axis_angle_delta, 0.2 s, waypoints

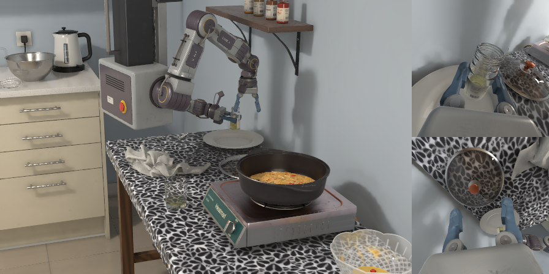R 370 -199 254, 0 1 -100, -81 58 0, 72. L 520 76 121, 53 -83 -17, -84 -54 0, 39. Base. Camera -953 -1938 869, 52 79 -32, 84 -55 0

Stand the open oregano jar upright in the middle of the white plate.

right position: 0.0 0.0 0.0
left position: 0.6 0.7 -2.2; rotation: 0.17 0.03 0.98 0.4; gripper: 0.0
